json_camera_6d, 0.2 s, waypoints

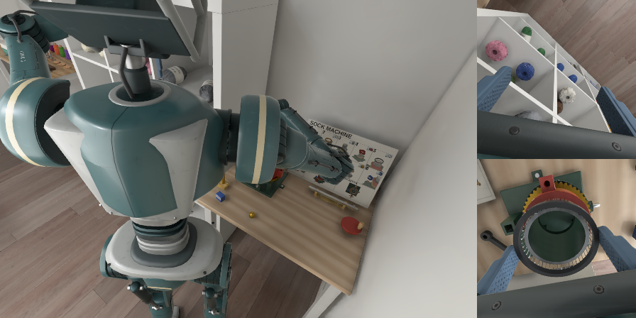R 135 -29 987, -6 76 65, -55 52 -66, 100. L -356 -326 873, -6 76 65, -100 -8 0, 110. Base. Camera 801, 6 -76 -65
{"right": {"position": [0.135, -0.029, 0.987], "rotation": [0.836, 0.396, -0.381, -0.545, 0.518, -0.659], "gripper": 0.100}, "left": {"position": [-0.356, -0.326, 0.873], "rotation": [-0.056, 0.650, -0.758, -0.997, -0.081, 0.005], "gripper": 0.110}, "base": [0.000, 0.000, 0.000]}

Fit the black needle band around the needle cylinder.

{"right": {"position": [0.135, -0.019, 0.994], "rotation": [0.835, 0.401, -0.377, -0.545, 0.517, -0.660], "gripper": 0.090}, "left": {"position": [-0.356, -0.326, 0.873], "rotation": [-0.056, 0.650, -0.758, -0.997, -0.081, 0.005], "gripper": 0.110}, "base": [0.000, 0.000, 0.000]}
